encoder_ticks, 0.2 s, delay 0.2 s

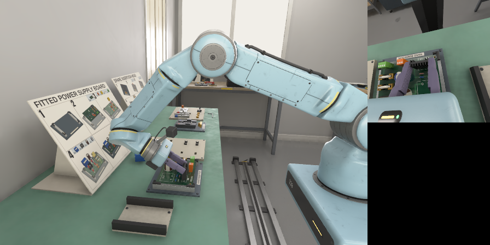R joints -5 63 -10 78 -37 122 -49, 512 -5 61, -85 -1 -53, -1 100 0, 34. Torso joints 584. Camera 433 580 383, 12 -95 -29, -99 -13 2
1986,2760,1930,2934,1631,3432,1493,34,584

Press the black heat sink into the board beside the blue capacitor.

1987,2773,1931,2927,1639,3420,1501,0,584
